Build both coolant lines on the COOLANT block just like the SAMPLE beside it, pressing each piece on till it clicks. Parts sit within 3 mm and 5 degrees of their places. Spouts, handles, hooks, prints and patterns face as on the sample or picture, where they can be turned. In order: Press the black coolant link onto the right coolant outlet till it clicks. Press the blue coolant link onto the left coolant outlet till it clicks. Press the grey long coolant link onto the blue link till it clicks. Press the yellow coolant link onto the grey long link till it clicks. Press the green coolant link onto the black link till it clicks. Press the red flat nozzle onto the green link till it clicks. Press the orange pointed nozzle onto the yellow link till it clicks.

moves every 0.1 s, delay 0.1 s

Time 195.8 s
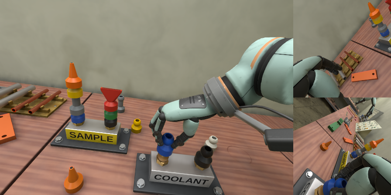C528 R517548298495599511403493521014t513524604i517550605m503552605e612519272 L405525294500600500486500401081t513510603i518411604m503410605e382531222

hold
R501499500
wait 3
R500501498
R500504498500499499500
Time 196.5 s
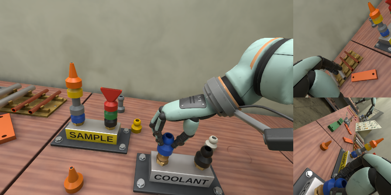C528 R517548299495599511403492521014t513524604i517550605m503552605e612519271 L405525294500600500486500401081t513510603i518411604m503410605e382531222

R501506498
R501508499500500500500
R500507499
R500506499
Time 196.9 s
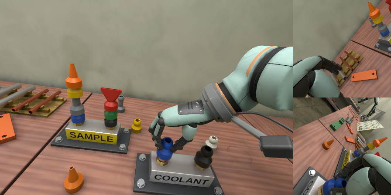C528 R517551298495599511402493521014t513524604i517550605m503552605e612520272 L405525294500600500486500401081t513510603i518411604m503410605e382531222

R500506499
R501505499
R501506499
R501508499
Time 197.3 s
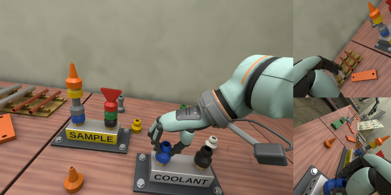C528 R517554299495599511402493521014t513524604i517550605m503553605e613521272 L405525294500600500486500401081t513510603i518411604m503410605e382531222

hold
Rt502515495i500489496m501495498
Rt501509498i500493498m500497499
Rt501506498i500495498m500498499
hold
R501504500
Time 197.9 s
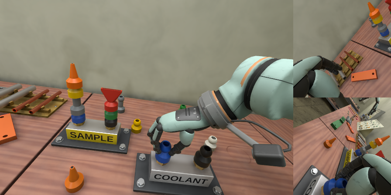C528 R517554299495599511402493521015t512524604i518550605m503553605e613521273 L405525294500600500486500401081t513510603i518411604m503410605e382532223

R501500500
R501498500
R501496499
hold
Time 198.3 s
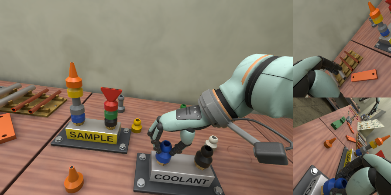C528 R517553298495599510402493521016t513524604i518551605m503553605e613521272 L405525294500600500486500401081t513510603i518411604m503410605e382531222

Rt500509498i500493498m501497499
Rt500510498
Rt500511498i499492498m500496499
Rt500508498i499494498m500497499
R500498499t500503499i500498499m500499499
Rt500499500i500501500m500501500
Rt500498500
R500497499t500498500i500502500m500502500
